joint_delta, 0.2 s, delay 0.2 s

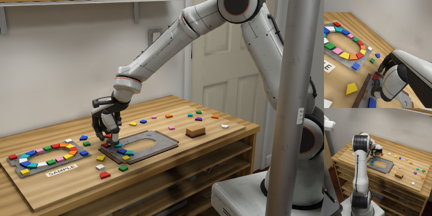R joints -42 23 108 -51 24 56, 563 403 30, 0 0 -100, 95 31 0, 15, tips 24 41 154, 25 92 156, 8 62 105, -14 57 94, -31 56 84. Torso joints 447. Base. Camera -536 608 550, 88 -34 -33, -36 -93 -1

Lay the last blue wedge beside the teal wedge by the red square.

R535530429771470131499t500500501i500499500m500500500r500500499l500500500 B500500500
